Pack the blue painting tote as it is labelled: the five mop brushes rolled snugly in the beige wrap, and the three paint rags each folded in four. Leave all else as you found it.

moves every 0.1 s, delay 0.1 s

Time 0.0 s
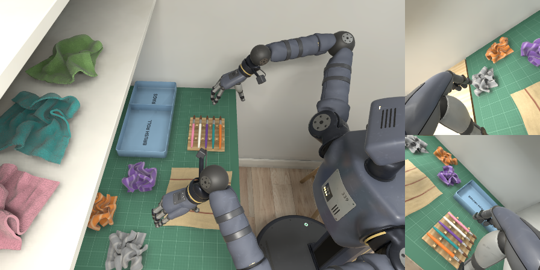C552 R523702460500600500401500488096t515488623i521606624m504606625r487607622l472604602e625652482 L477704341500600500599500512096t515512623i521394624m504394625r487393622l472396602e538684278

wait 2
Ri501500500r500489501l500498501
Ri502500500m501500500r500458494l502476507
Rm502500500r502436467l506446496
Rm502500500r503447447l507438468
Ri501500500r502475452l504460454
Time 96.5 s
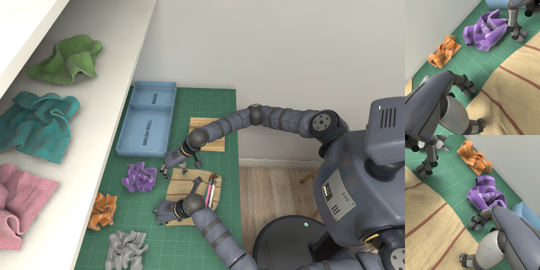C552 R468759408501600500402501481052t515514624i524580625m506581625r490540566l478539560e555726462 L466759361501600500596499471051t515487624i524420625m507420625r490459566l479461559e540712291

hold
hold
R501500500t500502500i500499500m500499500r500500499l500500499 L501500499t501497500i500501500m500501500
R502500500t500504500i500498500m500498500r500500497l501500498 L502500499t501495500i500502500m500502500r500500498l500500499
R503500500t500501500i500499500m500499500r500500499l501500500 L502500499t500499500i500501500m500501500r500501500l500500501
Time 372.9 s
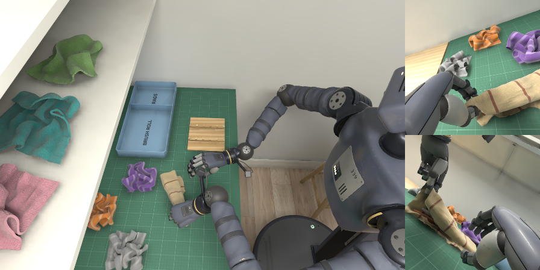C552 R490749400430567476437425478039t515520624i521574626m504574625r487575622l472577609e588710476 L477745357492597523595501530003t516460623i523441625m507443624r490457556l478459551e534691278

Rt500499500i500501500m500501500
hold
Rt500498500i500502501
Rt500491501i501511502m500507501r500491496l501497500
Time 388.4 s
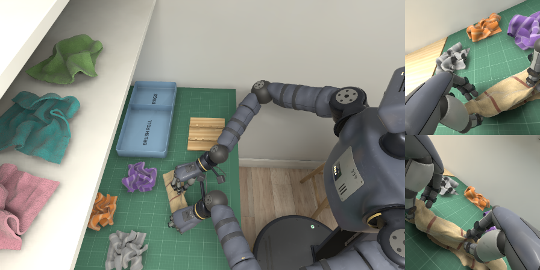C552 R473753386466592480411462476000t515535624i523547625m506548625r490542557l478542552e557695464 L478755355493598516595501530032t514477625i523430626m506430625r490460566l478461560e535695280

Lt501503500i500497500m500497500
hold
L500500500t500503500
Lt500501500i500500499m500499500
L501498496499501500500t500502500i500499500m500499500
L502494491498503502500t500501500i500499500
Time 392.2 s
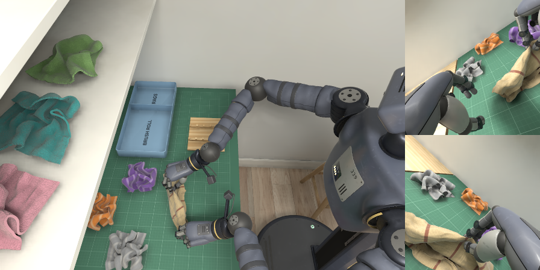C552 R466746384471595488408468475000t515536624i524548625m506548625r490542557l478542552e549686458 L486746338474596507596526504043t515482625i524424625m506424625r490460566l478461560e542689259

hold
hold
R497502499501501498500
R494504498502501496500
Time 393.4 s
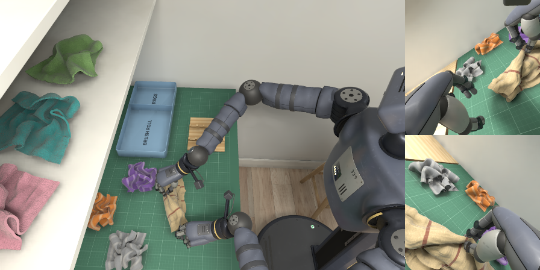C552 R460750382483598495405482474000t515536624i524548625m506548625r490542557l478542552e542682448 L486746338474596507596526504043t515482625i524424625m506424625r490460566l478461560e542689259

R495507499501500497500
R495506499501500497500e495496490
R494507499501500496500
R495507498501500497500
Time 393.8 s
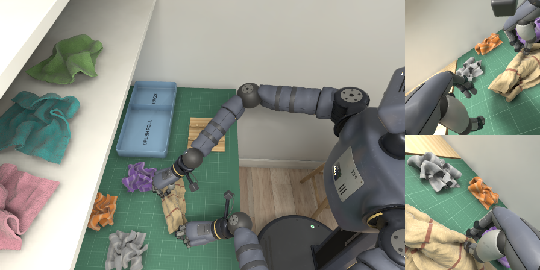C552 R458753381488599497404488474000t515536624i524548625m506548625r490542557l478542552e540681444 L486746339474596507596526504043t515482625i524424625m506424625r490460566l478461560e542689259

R497504499
R499501500500500499500
L500499500
hold
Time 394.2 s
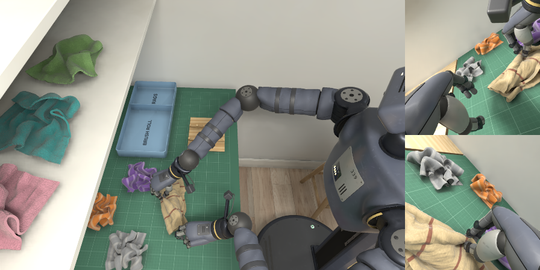C552 R456755381492600498404491474000t515536624i524548625m506548625r490542557l478542552e538681441 L486746338474596507596526504043t515482625i524424625m506424625r490460566l478461560e542689259

hold
hold
Rt500505499i499500500m500501500r500500502l501499501
Rt500503499i500505500m500506500r500499504l501497503
Rt500501500i501511501m500509500r500498507l500499503
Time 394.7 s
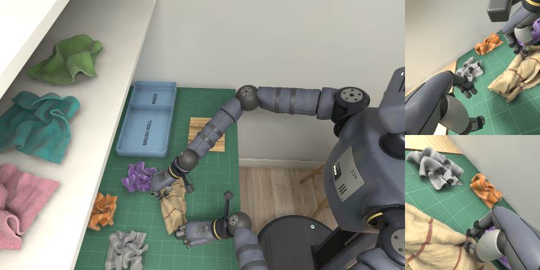C552 R456755381492600498404491474000t515536624i524548625m506549625r490542558l478541553e538681441 L486745338474596507596526504043t515482625i524424625m506424625r490460566l478461560e542689258

Ri501511501m500508500r500499506l500499506
Ri500506500r500499505
Rt500497501i499503500m500504501r500500502
Rt500497500r500500501
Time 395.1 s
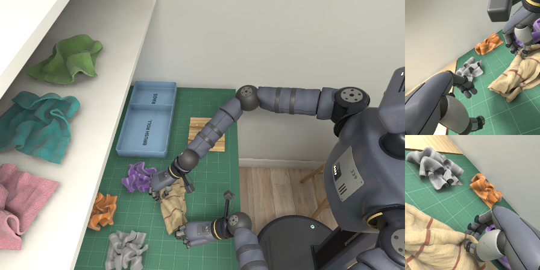C552 R456755381492600498404491474006t515537624i524558626m506557625r490540565l478539559e538681441 L486745338474596507596526504043t515482625i524424625m506424625r490460566l478461560e542689258

Rt500495500i500504500m500504500
Rm500503500
hold
hold
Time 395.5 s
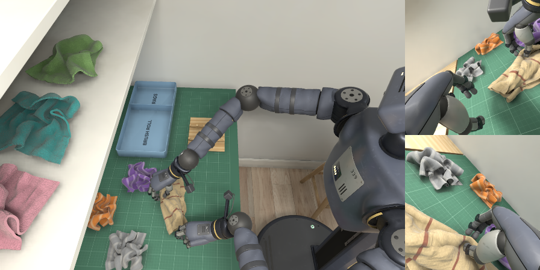C552 R456755381492600498404491474015t515532624i524562625m506562625r490540566l478539559e538681441 L486745338474596507596526504043t515482625i524424625m506424625r490460566l478461560e542689258

Rt500497500i500503500m500503500
hold
Ri500502500
hold
Rt500497500i500503500m500503500
R501499500
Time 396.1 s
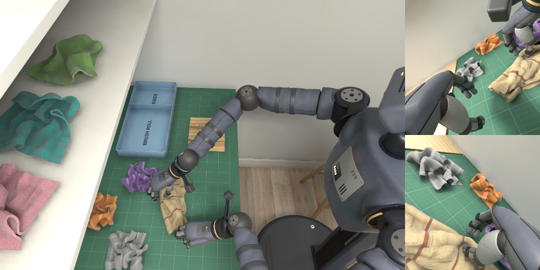C552 R456755381492600498404491474021t515529624i524565625m506565625r490540566l478539559e538681441 L486745338474596507596526504043t515482625i524424625m506424625r490460566l478461560e542689258

Ri500502500
R500499500
R500498500t500499500i500501500m500501500
R501492500
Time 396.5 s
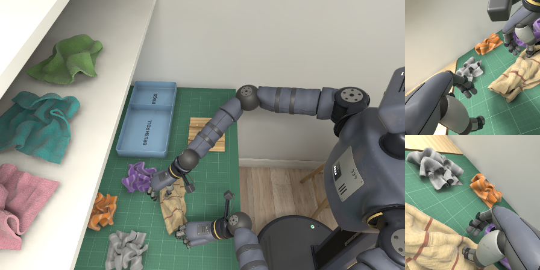C552 R456755381492600498404491474026t515526624i524567625m506567625r490540566l478539559e538681441 L486745338474596507596526504043t515482625i524424625m506424625r490460566l478461560e542689258

R502486501t500498500m500502500
R503484501i500501500
R506485502500500501500t500498500i500502500m500502500
R512486505500500502500
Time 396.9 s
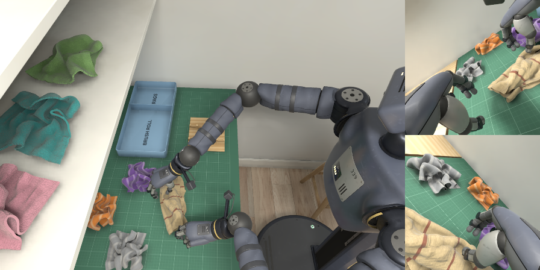C552 R457749381491600498404491474029t515525624i524568625m506569625r490540566l478539559e539678443 L486745338474596507596526504043t515482625i524424625m506424625r490460566l478461560e542689258

R520489508499501504500t500497500i500503500m500503500
R527493511498502506500m500502500e515498530
R530496513498502506500t501496500i500503500m500503500e519503532
R531496513498501507500e521506531
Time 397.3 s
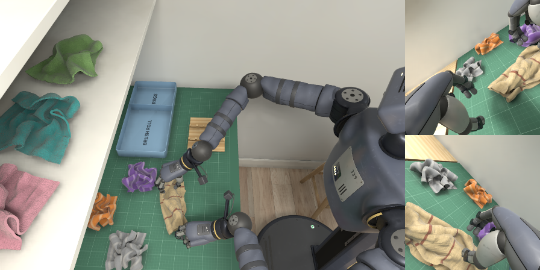C552 R466745385484599496404484476034t514522624i524572625m506572625r490540566l478539559e543677453 L486746338474596507596526504043t515482625i524424625m506424625r490460566l478461560e542689258

R531496513498501507500t500497500i500503500m500503500
R531496513498501507500t500498500
R531497513499501507500t500497500i500503500m500503500
R532497513499502506500
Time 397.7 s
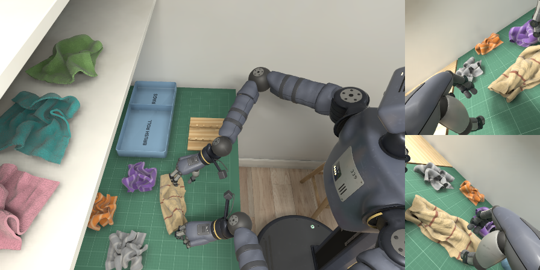C552 R479743391473596494406472478040t515519624i524575625m506575625r490540566l478539559e553680465 L486745338474596507596526504043t515482625i524424625m506424625r490460566l478461560e542689258

R528497512498502506500
R517498507
hold
hold
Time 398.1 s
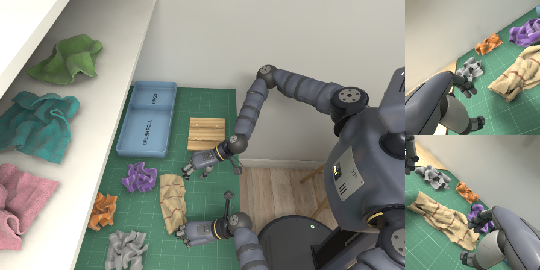C552 R489742395466594493408465480044t515517624i524576625m506576625r490540566l478539559e562684473 L486745339474596507596526504043t515482625i524424625m506424625r490460566l478461560e542689258

hold
hold
R495508492499501507500t500502500i500499500m500499500
R490515484498502514500t500506499i500497499m500497499r500500499l501500499e496527486
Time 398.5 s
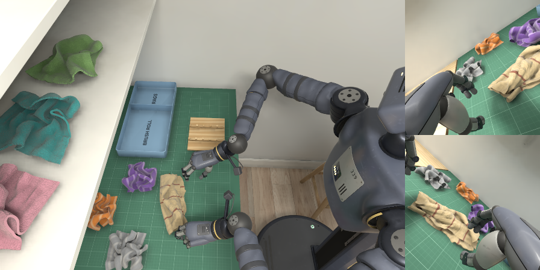C552 R488742394465593493409465481044t515517624i524576625m506576625r490540566l478539559e562683473 L486745338474596507596526504043t515482625i524424625m506424625r490460566l478461560e542689258

R489519481497502516500t500504500i500496500m500496500r500500501l501500500e497533482
R489518481497502516500i500498500m500498500r500500499e498534480
R489517483497502515500t500505500i499497500m500497500r500500498l500500498e499532479
R489515486497502514500t500499500i499500500m500499500r499500500l500500501e499527480
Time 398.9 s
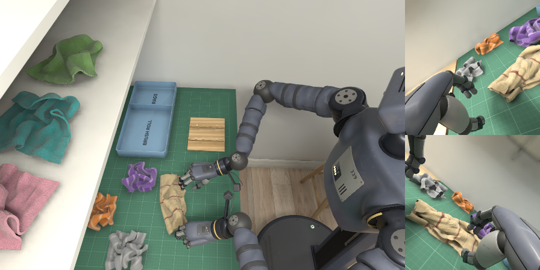C552 R483750386445583491419444485036t515522624i524573625m506573625r490540566l479539559e560696466 L486746338474596507596526504043t515482625i524424625m506424625r490460566l478461560e542689259

R491511490498501508500t500504500i500497500m500497500r500500499l500500499
R493507494t500500501r500500502l500500502
R493504498500500501500t500503500i500499500r501500500l501500500
R493505498t500499500r500500501l500500501
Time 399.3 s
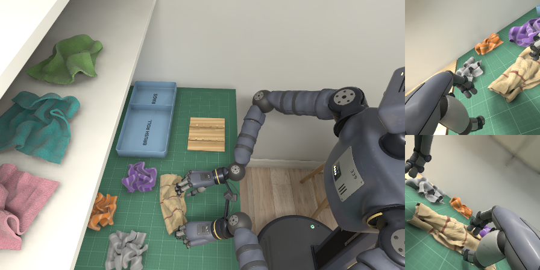C552 R478754382437577490424436488031t515524624i524570625m506570625r490540565l479539559e560704460 L486745338474596507596526504043t515482625i524424625m506424625r490460566l478461560e542689259

R493503498
R493501499
R493501500i501499500
R494501499
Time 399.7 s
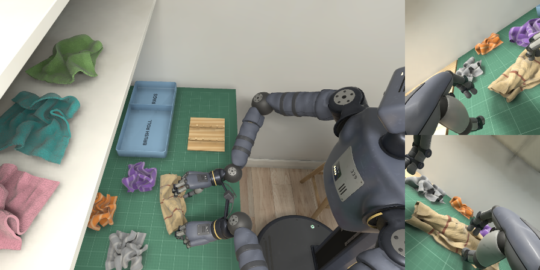C552 R475755382436576490425436487032t515523624i523571625m506570625r490540566l478539560e559705458 L486745338474596507596526504043t515482625i524424625m506424625r490460566l478461560e542689258

R494500499
R494500499
R496500499
hold
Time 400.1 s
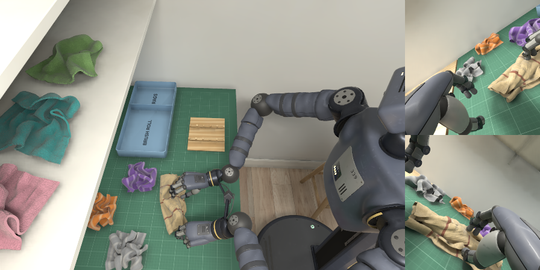C552 R473755381436576489425436487032t515523624i524570625m506570625r490540566l478539560e558705456 L486745338474596507596526504043t515482625i524424625m506424625r490460566l478461560e542689258

hold
hold
R500500501500500498500t500502500i499499500m500499500
R500501501501500496500t500506499i499497499m500497499r500500498l501500498
R501501500501500495500t500504500i500496500m500496500r500500501l501500500
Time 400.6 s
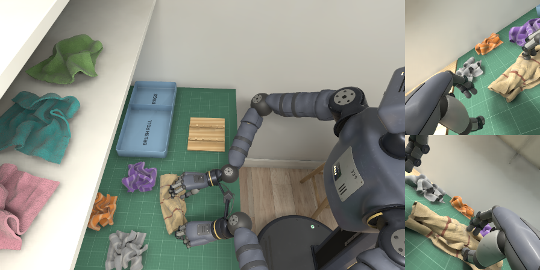C552 R472755382438578490423437487030t515524624i524570625m506570625r490540566l478539560e557705456 L486745338474596507596526504043t515482625i524424625m506424625r490460566l478461560e542689258

R502501500501500495500t500502500i500499500m500499500r500500499
R501501500501500495500t500504499i500498500m500498499r500501498l500500499
R500501500501500496500t500503500i500496500m500496500r500500501l500500501
R501500500500500497500r500500501
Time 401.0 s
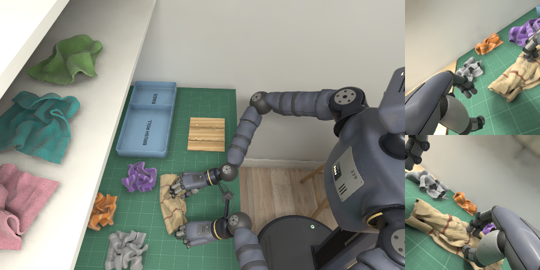C552 R473756382444582491419443486023t515529624i524567625m506566624r490541564l479539559e556703456 L486745338474596507596526504043t515482625i524424625m506424625r490460566l478461560e542689258

R502500500500500498500t500501501m500497501l500500501
R501499500500500498500t500502500i500496500m500496500
R501499501t500503500i500496500m500496500
R501499501501500499500t500504500i500496500m500495500
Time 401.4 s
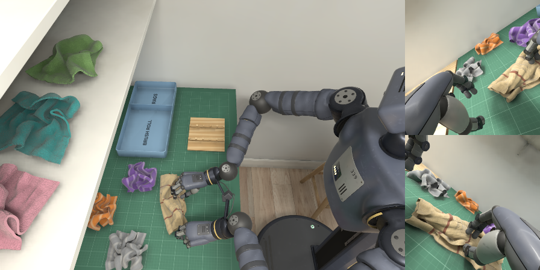C552 R473756381446584491417446486016t515531624i524562625m506562625r490540566l479539560e556702457 L486745338474596507596526504043t515482625i524424625m506424625r490460566l478461560e542689258

R501499500501500499500i500496500
R501499499500500499500t500503500
Ri500499500
R500500500t500506498i499497499m500496499r500500498l500500498
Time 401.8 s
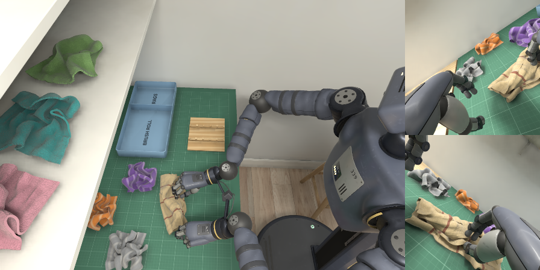C552 R474756382448585491416447486008t515535624i524557625m506558625r490540566l479539560e555701457 L486745338474596507596526504043t515482625i524424625m506424625r490460566l478461560e542689258

Rt500506498r500500497l501500497
hold
Rr500500497l501501497
Rr500500497
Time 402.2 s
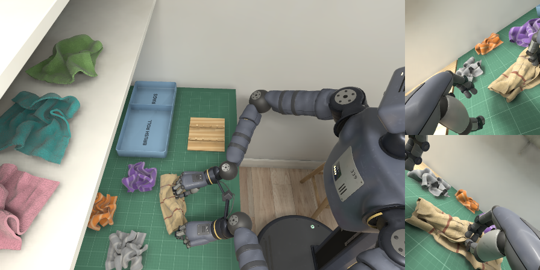C552 R474756382448585491416447486000t515540622i523555624m506554624r490540563l479539557e555701457 L486745338474596507596526504043t515482625i524424625m506424625r490460566l478461560e542689258

Ri500499500l500500498
Rr500500497l500500498
Rt500501500l500500498
Rm500499500r500501498
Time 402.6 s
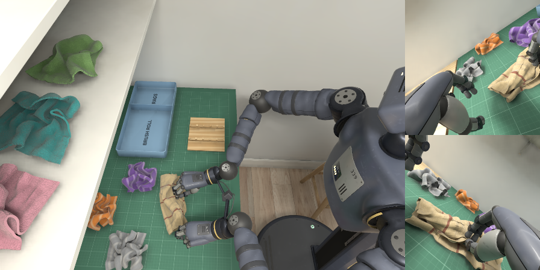C552 R474756382448585491416447486000t515540622i523555624m506554624r490540560l479540554e555701457 L486745338474596507596526504043t515482625i524424625m506424625r490460566l478461560e542689258

Rl500501498
Ri500499500r500501499
Rr499501499
Rt500502500
Ri500498500m500499500
R499501500
Rm500498499
Rt500503499i500497499r500501499
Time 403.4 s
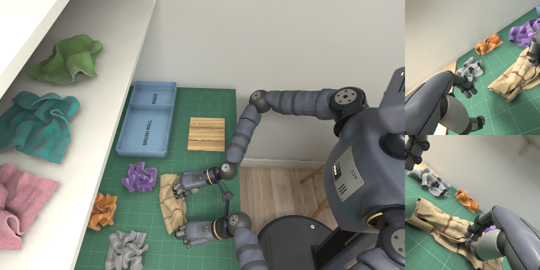C552 R474756382448585491416447486000t515541623i523554625m506553624r490542558l478541552e555701457 L486745338474596507596526504043t515482625i524424625m506424625r490460566l478461560e542689258

hold
R500501501m500499500
hold
R500500500
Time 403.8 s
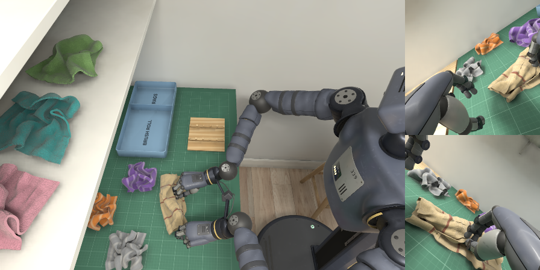C552 R474756382448585491416447486000t515541623i524553625m506552624r490542557l478541552e555701457 L486745338474596507596526504043t515482625i524424625m506424625r490460566l478461560e542689258

Re497497499
hold
hold
hold
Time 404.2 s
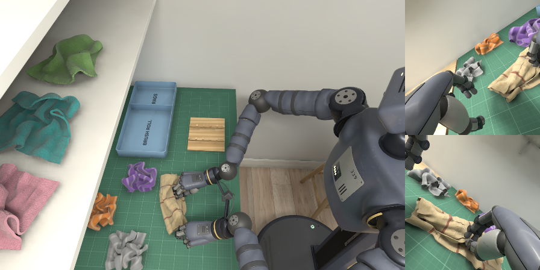C552 R474756382447585491416447486000t515541623i524553625m506551624r490542557l478541552e555701457 L486745338474596507596526504043t515482625i524424625m506424625r490460566l478461560e542689258

hold
hold
R499497500
R499494499
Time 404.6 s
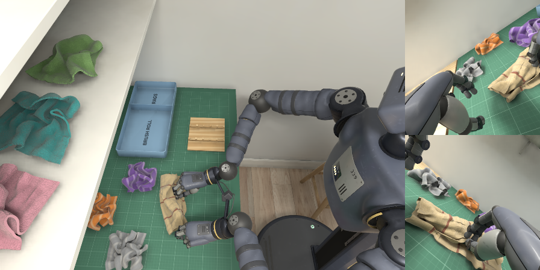C552 R474756382448585491416447486000t515541623i524553625m506551624r490542557l478541552e555701457 L486745338474596507596526504043t515482625i524424625m506424625r490460566l478461560e542689258

R498492499
R498492499
R498491499
R499492498
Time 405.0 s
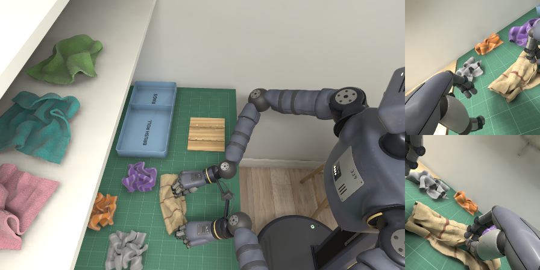C552 R473753381448585491416447486000t515541623i524553625m506551624r490542557l478541552e554699457 L486745338474596507596526504043t515482625i524424625m506424625r490460566l478461560e542689258

hold
R500499500
hold
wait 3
R499495499500500499500
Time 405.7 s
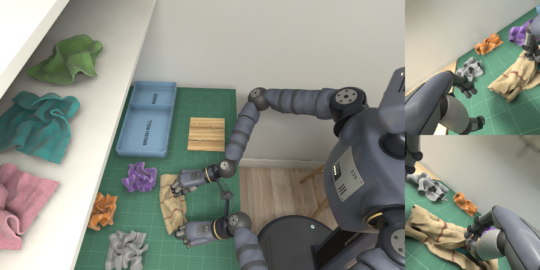C552 R472751381448585491416447486000t515541623i524553625m506551624r490542557l478541552e554698457 L486745338474596507596526504043t515482625i524424625m506424625r490460566l478461560e542689258

R497489499500500498500
R495487499501500497500
R495487499501500497500
R495488498500500497500
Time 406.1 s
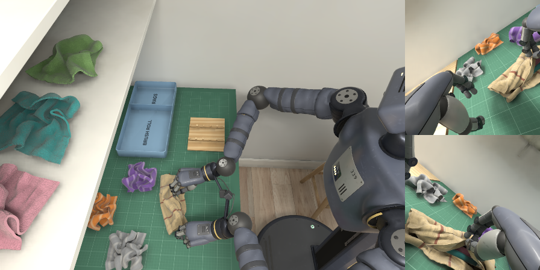C552 R471748381450586492415449486000t515541623i524553625m506551624r490542557l478541552e553696457 L486745338474596507596526504043t515482625i524424625m506424625r490460566l478461560e542689258

R495488499500500498500e494488499
R494488499500500498500
R492489499501500498500
R490491499501500498500
